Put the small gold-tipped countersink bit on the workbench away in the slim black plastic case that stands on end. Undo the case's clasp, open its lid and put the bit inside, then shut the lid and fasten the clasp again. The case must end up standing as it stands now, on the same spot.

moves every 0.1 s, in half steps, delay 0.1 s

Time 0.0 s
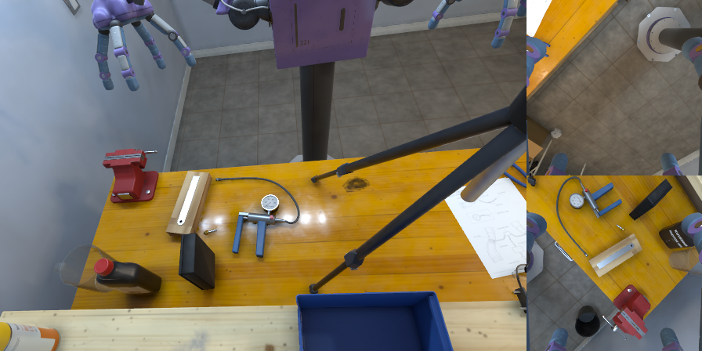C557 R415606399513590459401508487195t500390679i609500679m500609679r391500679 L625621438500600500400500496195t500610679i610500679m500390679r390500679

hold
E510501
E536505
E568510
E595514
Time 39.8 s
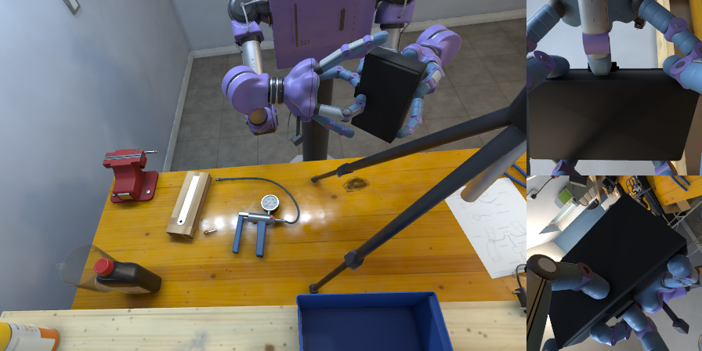C557 R541618374599513495504506600027t500479660i626500672m500525663r375500672 L551621370433491426444571542149t500586679i582502680m496417679r417498679

R496500490t500508496i494500503r508500504 Lt498477499
R496498488 Lt498477499
R496498488i497500501 Lt498477499
R496500490t500505498i497500501m500478483 Lt498477499
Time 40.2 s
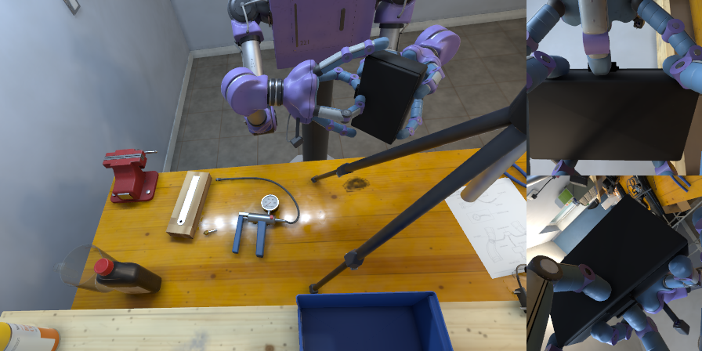C557 R540618373599513496504506600025t500482659i620500676m501526663r384500677 L551622369434492425443571542149t500586679i582502680m496417679r417498679

Ri496500501m500477482 Lt498477499
Lt498477499
Lt498477499
Rm499477481 Lt498477499
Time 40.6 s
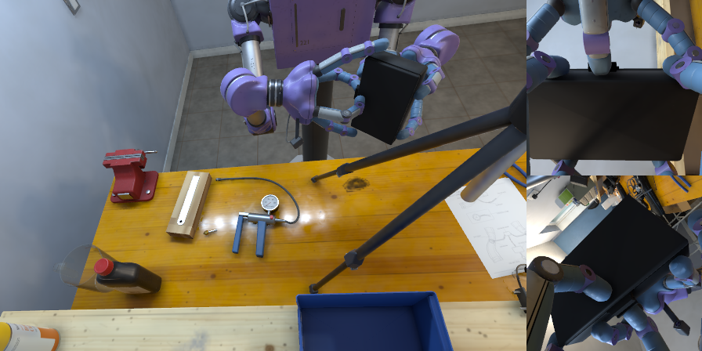C557 R540618372599513495504507600025t500482659i615500677m501527663r384500677 L551622369435492425443571542149t500586679i582502680m496417679r417498679

R492500496t500503499 Lt498477499
R486500497 Lt498477499
R480500499 Lt498477499
R476500501m500476479 Lt498477499
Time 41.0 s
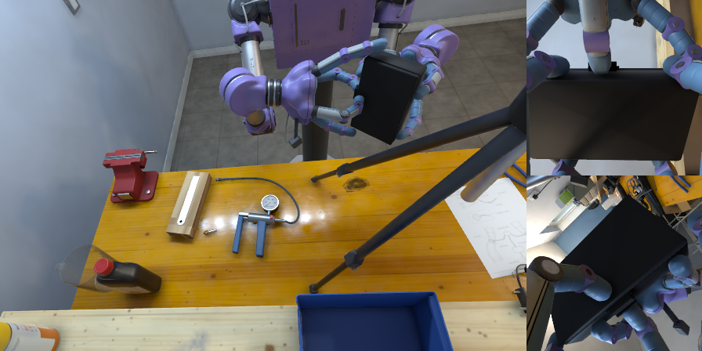C557 R539618373599513495504507600024t500482660i615500677m500526664r384500677 L551622369435492424443571542149t500586679i582502680m496417680r417498679

R474500501t500506495m500479484 Lt498477499
R478500499t500507495m500480486 Lt498477500
R482500499 Lt498477500
Rt500504499m500490495 Lt498477499
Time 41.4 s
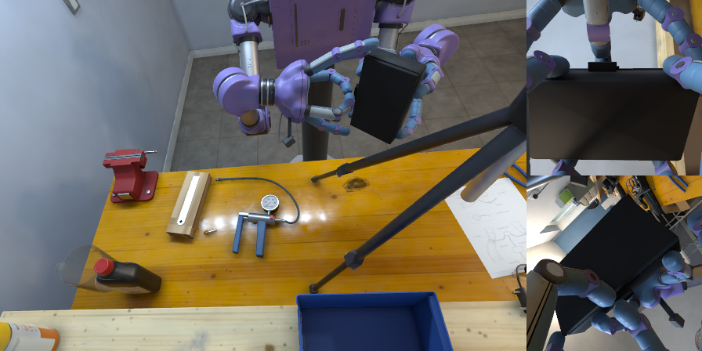C557 R535618374599513496504506600000t500489655i615500677m500509651r384500677 L551621370434492425444571542149t500586679i582502680m496417680r417498679

Rt500504500m500496501 Lt498477499
Rt500496508i531500481m500508512r470500480 Lt498477499
Rt500497507m500506510 Lt498477499
Rt500499505m500504508r475500483 Lt498477499
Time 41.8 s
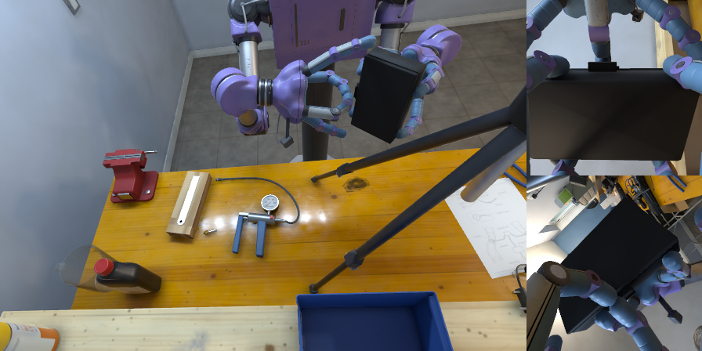C557 R535618374599513496503506600001t500489660i631500669m500509658r370500669 L551622370433492426444571543149t500586679i582502680m496417680r417498679

Rt500503502m500499503 Lt498477499
Rt500505501m500496501 Lt498477499
R498500502504502500500t500505500m500495500 Lt498477500
R494500506518506495500t500502499m500497498 Lt498477500
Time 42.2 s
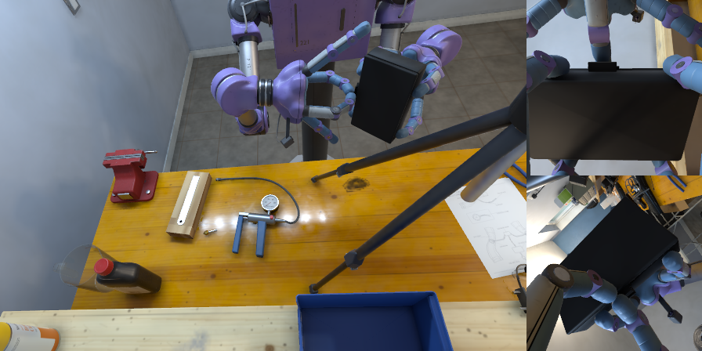C557 R535618374599513496503506600000t500491663i646500658m500510663r354500657 L551622370433492427445571543149t500586679i582502680m496417680r417498679

R490500510534512491500t500507494i498500502m500489491r504500503 Lt498477499
R488500512540514490500t500503497i490500508m500495496r507500506 Lt498477499
R489500514540514490500t500502499m500497499r508500506 Lt498477499
R491500514540514490500i494500505r508500506 Lt498477500
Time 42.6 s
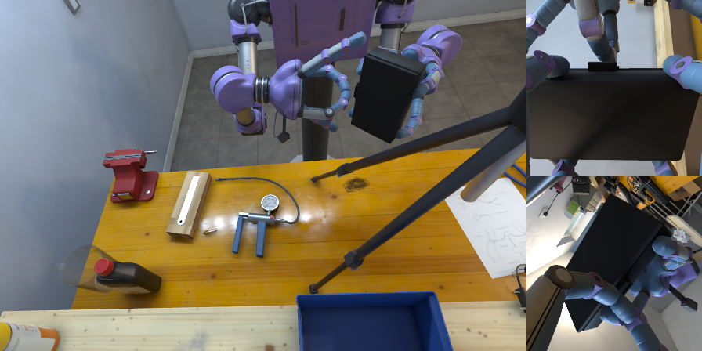C557 R533618375599509490511482598000t500493662i640500663m500508662r358500661 L551622370433492427445571543149t500586679i582502680m496417680r417498679

R489500514542512488500t500501499i495500503m500498498r508500506 Lt498477500
R489500512542512488500i497500502r507500505 Lt498477499
R488502512540514490500i499500501 Lt498477499
R491500514540514490500i497500502 Lt498477499
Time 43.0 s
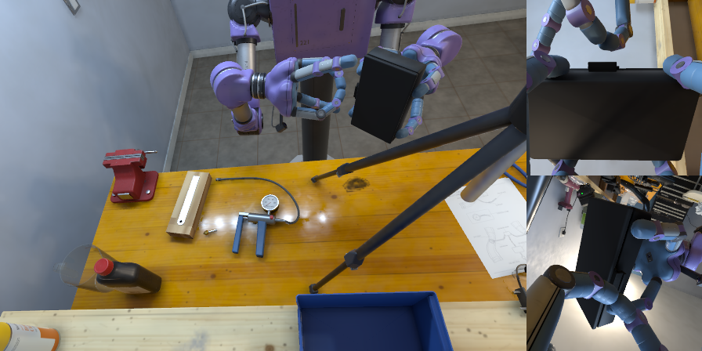C557 R530618378598505482518452586000t500492663i634500667m500508662r367500668 L551622370433492427445571543149t500586679i582502680m496417680r417498679

R490500512536512491500i498500501 Lt498477500
R494500508522506493500i501500499 Lt498477500
Ri499500500 Lt498477499
R500500500500500500500 Lt498477499
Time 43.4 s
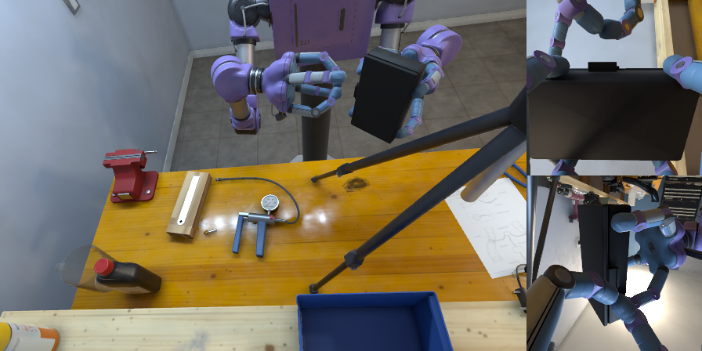C557 R529618380597504476520434572000t500492663i634500667m500508662r369500669 L551622370433492427445571543149t500586679i582502680m496417680r417498679

Rt500501499i498500501 Lt498477499
Rt500490502i497500501m500495500r503500501 Lt498477500
Ri488500507m500502503r510500506 Lt498477500
Rt500491502i487500507m500503504r513500507 Lt498477500
Rt500491501i487500507m500505505r513500507 Lt498477499
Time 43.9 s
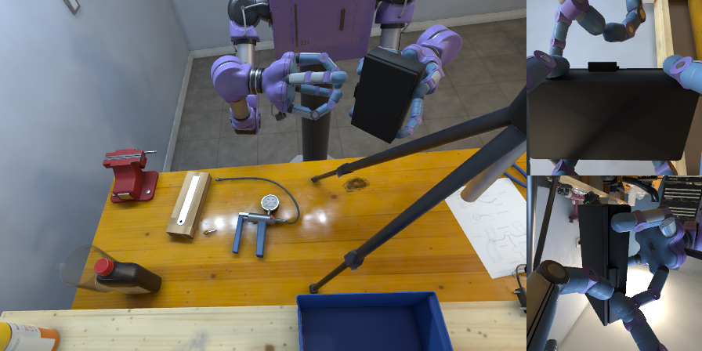C557 R529618380597504476521434573004t500484664i625500672m500507664r374500672 L551622370433492427445571543149t500586679i582502680m496417680r417498679

Rt500491501i487500506r513500506 Lt498477499
Rt500491501i487500505m500503504r513500506 Lt498477499
Rt500491501i487500505m500503503r513500505 Lt498477500
Rt500491501i486500504m500503503r514500505 Lt498477500
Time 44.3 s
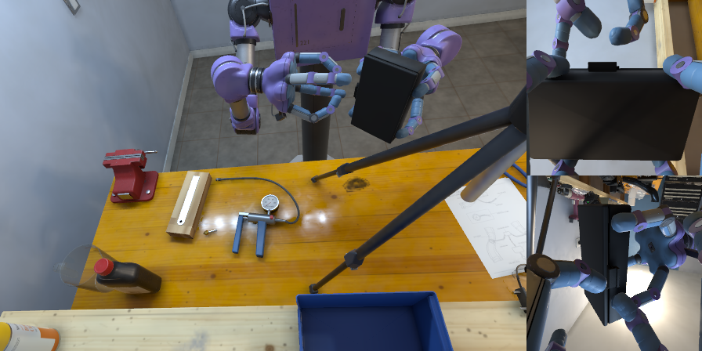C557 R529618380597504476521435573020t500473666i609500679m500512669r390500680 L551622370433492427445571543149t500586679i582502680m496417680r417498679

Rt500490501i486500504m500503503r514500504 Lt498477500
Rt500490501i486500503m500502503r514500504 Lt498477499
Rt500493501i486500503m500502503r514500503 Lt498477499
Ri486500502m500503503r513500502 Lt498477499
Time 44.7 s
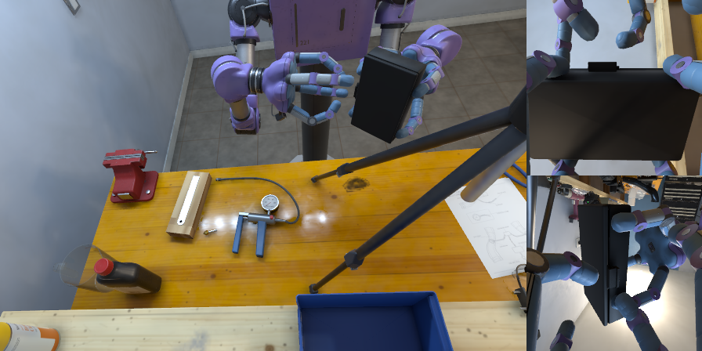C557 R529618380597504476521435573035t500461667i593500684m500516673r407500685 L551622370433492427445571543149t500586679i582502680m496417680r417498679

Ri486500502m500503503r510500501 Lt498477500
Rt500496504i486500501m500503503r507500500 Lt498477500
R502500500t500493507i486500501m500503503r506500500 Lt498477500
R506500500i486500500m500503503r506500500 Lt498477499
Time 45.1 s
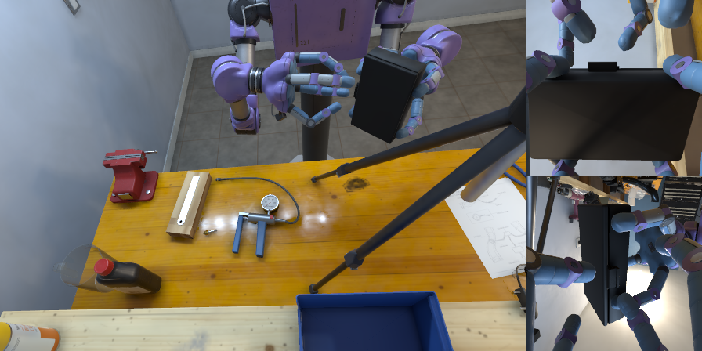C557 R529618380597504476521435573043t500457670i576500686m500519676r419500686 L551622370433492427445571543149t500586679i582502680m496417680r417498679

R508500500t500494505i486500500r506500500 Lt498477499
R508500500t500492505i486500499r505500499 Lt498477499
R508502500i486500499r504500499 Lt498477500
R510502500i486500498r504500499 Lt498477500
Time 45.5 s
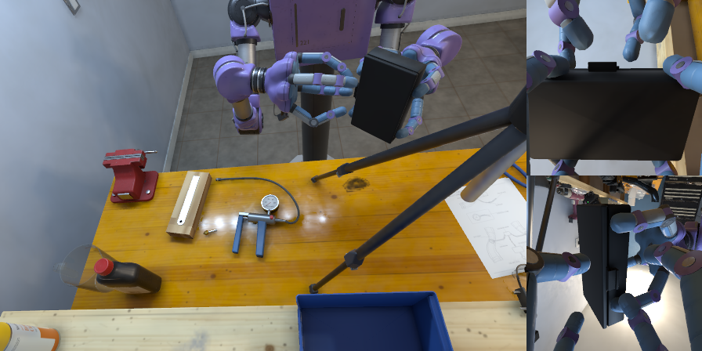C557 R531618380597504476521435573055t500447678i559500686m500522679r426500686 L551622370433492427445571543149t500586679i582502680m496417680r417498679

R514502499i487500498r505500499 Lt498477500
R514502497i488500498r505500499 Lt498477499
R516502497i489500498r505500499 Lt498477499
R516502499i490500498r504500499 Lt498477499
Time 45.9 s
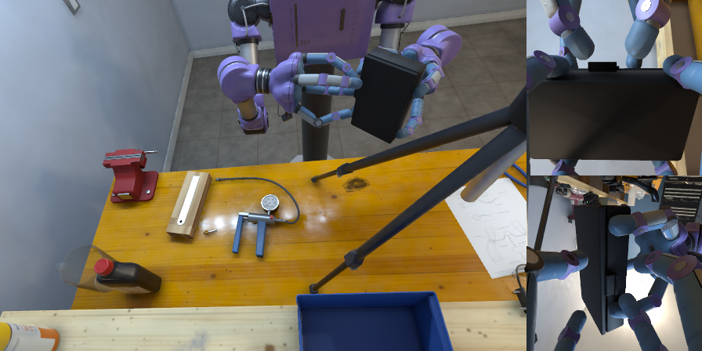C557 R533618379597504476520435573057t500445679i544500684m500522679r432500684 L551622370433492426445571543149t500586679i582502680m496417680r417498679

R516500499i490500498r504500499 Lt498477500
R514500499i491500498r504500499 Lt498477500i467480495
Ri491500498r504500499 Lt498477500
Ri491500498r504500498 Lt498477499
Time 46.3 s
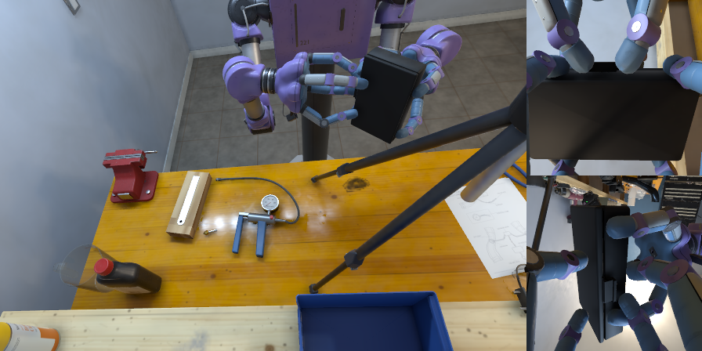C557 R537619379597504476520435573057t500445679i532500681m500522679r436500683 L551622370433492426445571543149t500586679i582502680m496417680r417498679

R500500500i491500498r503500498 Lt498477500
Rr503500498 Lt498477500
Rr504500498 Lt498477500
R500500496r504500498 Lt498477500
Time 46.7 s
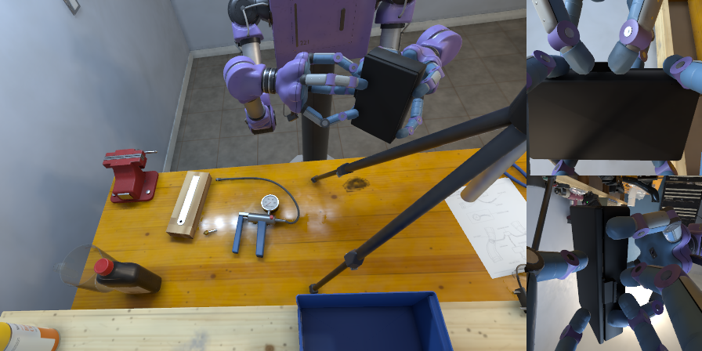C557 R537619379597504476521435573057t500445679i523500679m500522679r441500681 L551622370433492427445571543149t500586679i582502680m496417680r417498679

R500500492r504500498 Lt498477500
Lt498477500
Rm500501500 Lt498477500
Lt498477500
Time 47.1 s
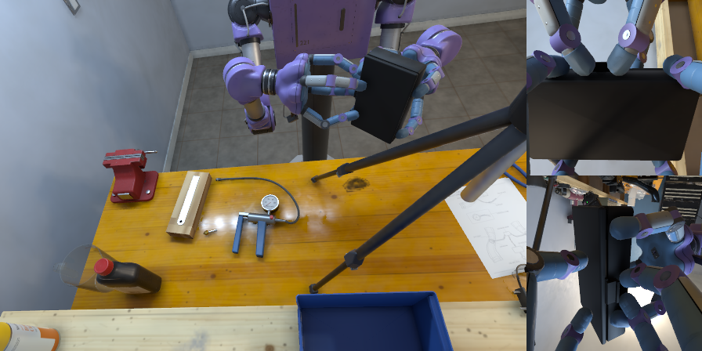C557 R537619378597504476521435573058t500445679i522500679m500522679r445500679 L551622370433492427445571543149t500586679i582502680m496417680r417498679

Lt498477500
Rt500511501i502500500m500494500r505500502 Lt498477500
Rt500507503i494500500m500494500 Lt498477500
Rt500507503r505500502 Lt498477500
Rt500507503m499494500r505500501 Lt498477500
Rt500508502i494500500r505500501 Lt498477500
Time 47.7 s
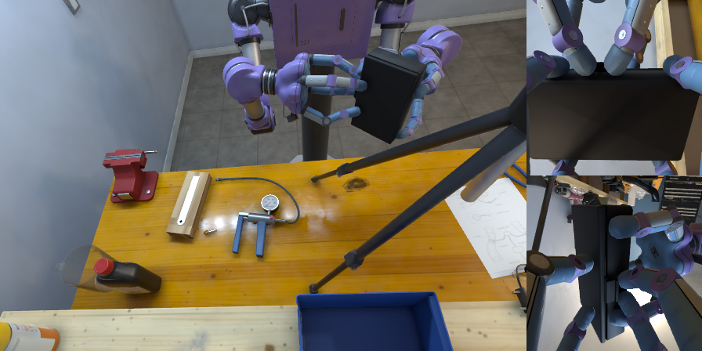C557 R537618378597504477520435573046t500453682i519500680m500519680r450500681 L551622370433492426445571543149t500586679i582502680m496417679r417498679

Rt500511500i494499499m498494499r505500501 Lt498477500
Rt500513499m498494499r506500501 Lt498477500
Rt500514497i493498499m498493498r506500501 Lt498477500
Rt500515497i493497498r506500501 Lt498477500
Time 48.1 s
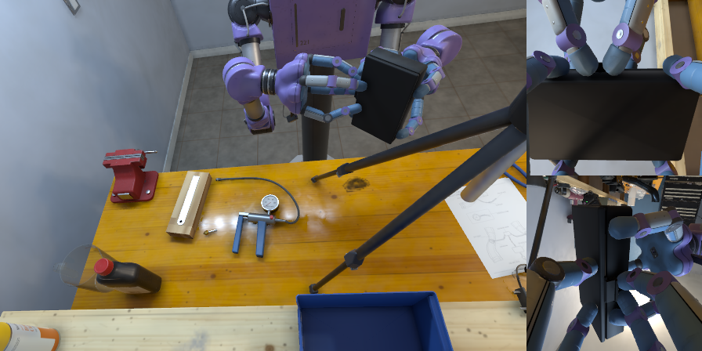C557 R536619378597504477520435573038t500460685i517501681m500518682r456500682 L551622370433492426444571543149t500586679i582502680m496417679r417498679

Rt500513497i492496497m498492497r506500501 Lt498477500
Rt500511497 Lt498477500
Lt498477500
Lt498477500
R504500498r510501498 Lt498477500
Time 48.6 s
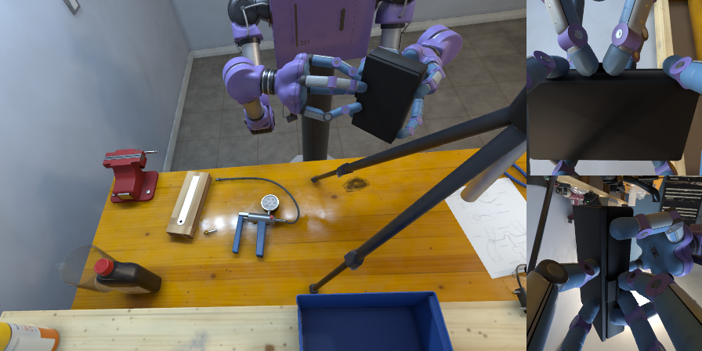C557 R536619378597504476521435573036t500463685i517502682m500519682r459499684 L551622370433492426444571543149t500586679i582502680m496417679r417498679

R502500496502494502500 Lt498477500
R498500496502488502500r509502498 Lt498477500
R496500494502484502500r507503498 Lt498477500
R494498496500484502500t500509497 Lt498477500
R494498496500484502500i491494496m497490495r506504499 Lt498477500
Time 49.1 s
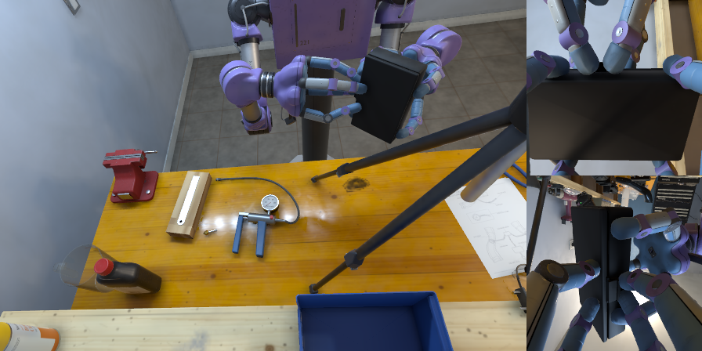C557 R535619378598505483516434573036t500463684i518503682m501520683r461498684 L551622370433492426444571543149t500586679i582502680m496417679r417498679

R492500496500486500500 Lt498477500
Lt498477500
R496500500500496502500 Lt498477500
Lt498477500
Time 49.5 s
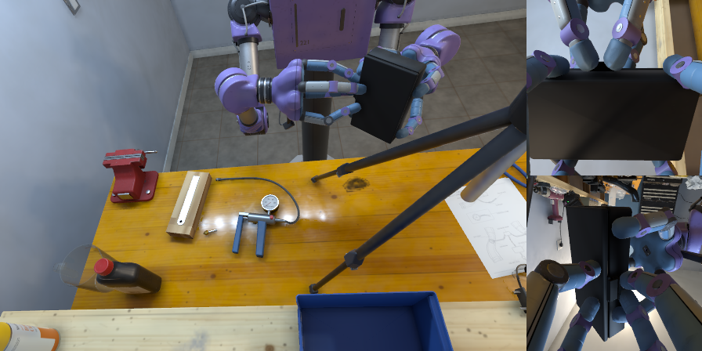C557 R534619377599505490510434575037t500464684i519504683m502521683r461497684 L551622370434492426444571542149t500586679i582502680m496417679r417498679

Lt498477500
Lt498477500
R492498500500498500500 Lt498477500
R488498500 L502498500t498477500
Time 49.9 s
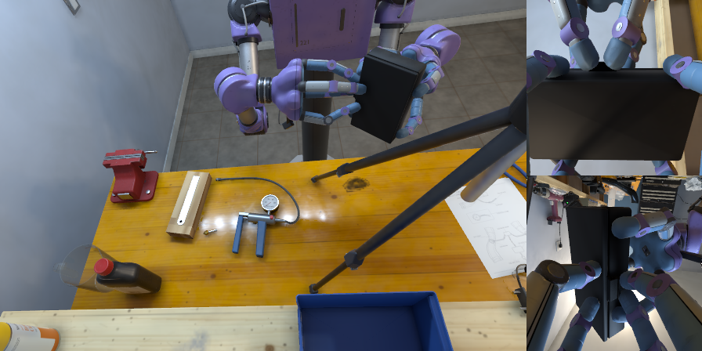C557 R534618378599506491511434575036t500465684i519503683m502520683r461497684 L551622370433492426444571542149t500586679i582502680m496417679r417498679

R484494497502498500500m496491496 L502494496504500500500t498477500
R486488493504498500500t500503499i495496498m497497499r504502499 L502488492506498500500t498477500
R476482493500500500500t501504499r505502499 L504484490508496500500t498476499
R472480495494504500500t500507498i496499498m500496498r505500499 L506484488510494500500t498477500
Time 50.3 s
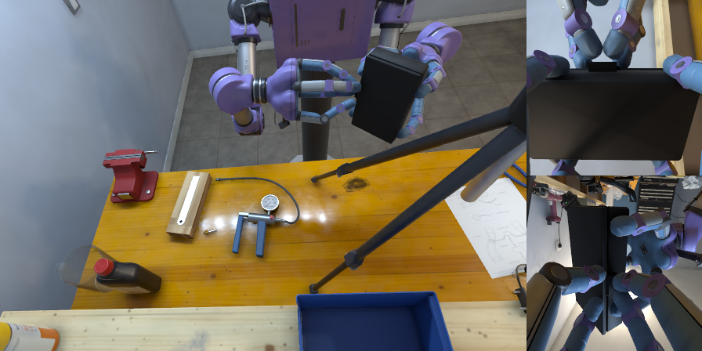C557 R531617377600506492510433574021t500472682i512497680m498512680r466501683 L551620369434494425443570544149t500586679i582502679m496417680r417498679

R474480497492506502500i498500499m501497499 L503480486510494500500t498477500
R476480497490508502500 L501480486510494500500t498477500
R486486499 L502488492t498477500
Lt498477500
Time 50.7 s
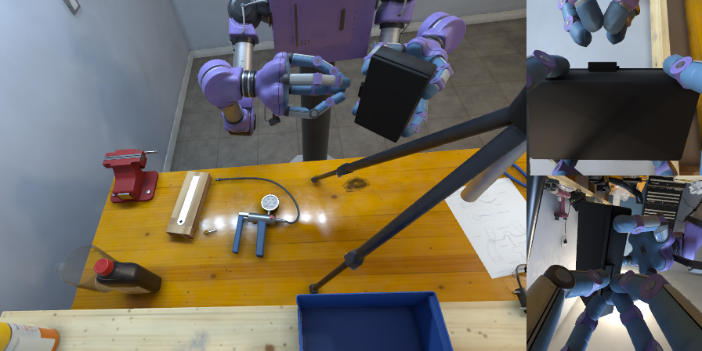C557 R526613376599507487514438577012t500478680i510497679m498510679r470501682 L552617366438500422442567546149t500586679i582502679m496417679r417498679

L502500498t498477500
Lt498477500
R500498498t500499495i537501511m501508493r457500506 L500496498t498477500
R500488490498506504500t500496483i601503502m502517485r388499478 L502488492506496498500t498477500
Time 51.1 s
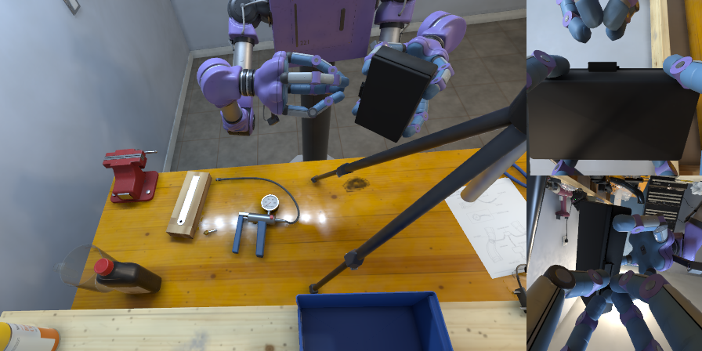C557 R526612376599506487514438577012t500479680i510497679m498510679r469501683 L552617365438500422442567546149t500586679i582502679m496417679r417498679

R499478480494510508500t500494485i624503482m501517489 L503480486512492498500t498477500
R501474476494512510500t500494490i595502473m501517495r430499472 L503474484514490499500t498477500
R507474472494514510500t500498496i545501477m500507497 L505474482514490499500t498477500
R509472470494514510500t500499499i514501490r490500492 L505474480512492500500t498477500
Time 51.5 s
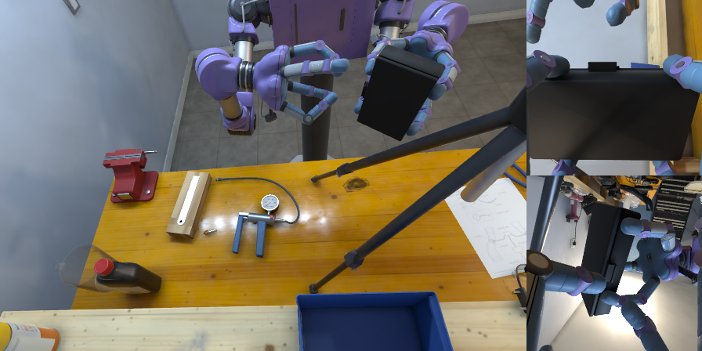C557 R526608371597512480523442578034t500473664i632500669m500527666r361500663 L553613362442507419440563548149t500586679i582502679m496417679r417498679

R509472470494512512500t500501496i505500496r494500495 L505474480512492500500t498477500
R509474472494512512500t500499500i505500496 L503476480514490499500t498477500
R511474472494514512500t500499501i505500496 L503474482514490499500t498477500
R511474474494514512500i505500496 L505474482512492500500t498477500
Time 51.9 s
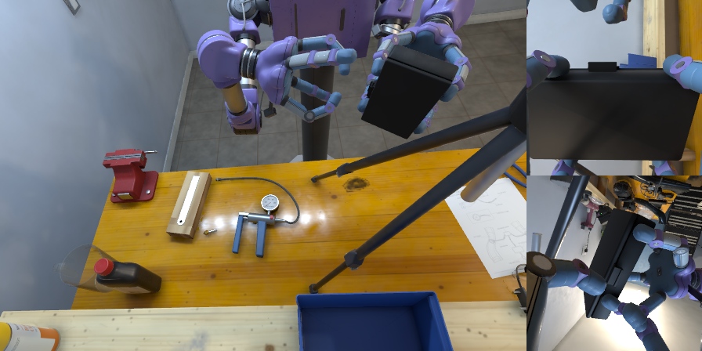C557 R528603365594519471534447578035t500473662i639500664m500528663r354500658 L554608358448516416437559551149t500586679i582502679m496417680r417498679

R511476474494512512500i505500496 L505476482512492500500t498477500
R509478474492512512500i505500495 L503478482512492500500t498477500
R509478476490514512500 L501478484512492500500t498477500
R511480480490514512500i504500496 L505480484510492500500t498477500
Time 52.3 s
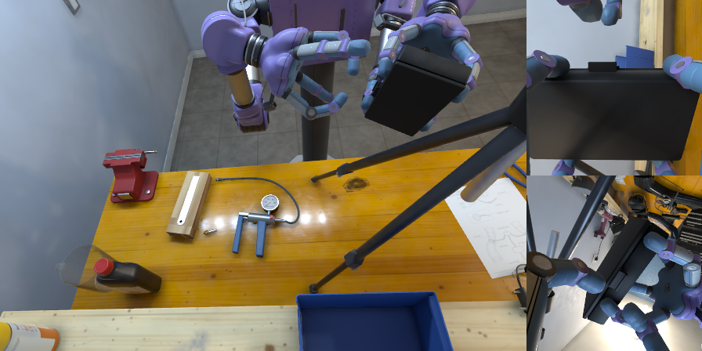C557 R529598358589526462546455576036t500472663i643500661m500528663r354500657 L555604354453524415434554552149t500586679i582502679m496417680r417498679

R511482484489514512500 L505480486508494500500t498477500
R507484484488514512500 L502482488508494500500t498477500
R510486488486516513500 L502486492506494500500t498477500
R508494496483518515500 L502492496t498477500
